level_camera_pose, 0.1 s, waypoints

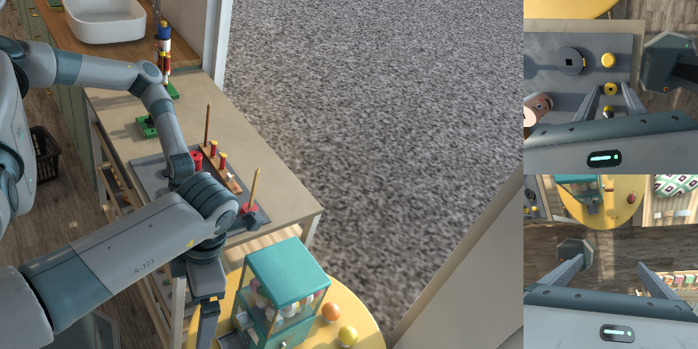R -7 686 396, 0 100 0, 33 0 -94, 128. L -103 1145 967, 0 100 0, -76 0 -65, 51. Base. Camera 1168, 11 67 74, 99 -16 0
R498671349500600500533500406128 L474786492500600500424500435051 B500500500

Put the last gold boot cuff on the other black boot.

R498672349500600500533500406128 L474786492500600500424500435011 B500499500
